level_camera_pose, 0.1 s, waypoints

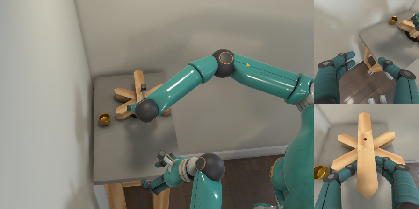R -50 965 803, -9 72 69, 99 -1 13, 32, tips 0 -25 145, 12 24 146, -12 24 146. L -8 897 479, -60 74 32, 47 0 88, 54, tips 0 36 145, 12 -35 147, -12 -35 147. Base. Camera 1047, 0 77 64, 100 0 0
R487741451491572569599499513032t500500500i500500500m500500500 L498724370440574532547500588054t500500500i500500500m500500500 B500500500

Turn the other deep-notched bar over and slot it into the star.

R488742452491572568599500514017t500529487i500477492m500477491 L498724370440574532547500588055t500499500m500499500
